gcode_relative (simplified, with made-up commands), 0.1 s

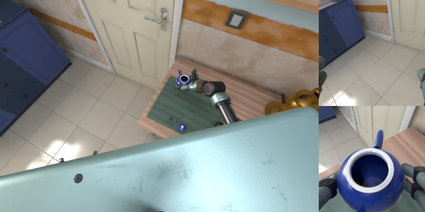R 530 -262 171, 68 25 -69, 35 -94 0, 82, tips 0 -52 146, 12 48 146, -12 47 147. L 250 373 103, 88 21 -42, 8 -95 -30, 126, tips 0 75 145, 12 -74 147, -12 -74 147. Base. Camera 109 -13 867, 40 -9 -91, -22 -98 0

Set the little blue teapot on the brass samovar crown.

T1 G91 G1 X6.0 Y-12.7 Z7.4 A-0.3 B0.6 C-4.1 S67.5
T2 G91 G1 X0.2 Y-0.4 Z0.1
